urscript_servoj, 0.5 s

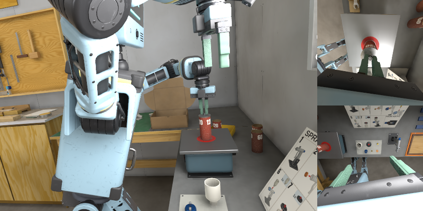R joints 6 134 46 102 -41 101 -140, 358 -298 514, 0 0 -100, 0 -100 0, 110. L joints 125 32 -95 110 104 -89 142, 427 112 274, 0 0 -100, 91 -42 0, 12. Torso joints 464. Base. Camera 194 -794 531, 2 98 -21, 99 -5 -12
servoj([0.1090, 2.3407, 0.7997, 1.7775, -0.7229, 1.7695, -2.4353]) # right
rq_move(0) # right
servoj([2.1804, 0.5625, -1.6559, 1.9184, 1.8113, -1.5552, 2.4798]) # left
rq_move(228) # left
set_torso([0.464])
set_base([0.000, 0.000, 0.0000])

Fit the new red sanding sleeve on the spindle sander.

servoj([0.1090, 2.3398, 0.7993, 1.7793, -0.7230, 1.7687, -2.4347]) # right
servoj([2.1165, 0.5646, -1.5813, 1.9227, 1.7730, -1.6098, 1.3582]) # left
rq_move(255) # left
set_base([0.000, 0.000, 0.0002])
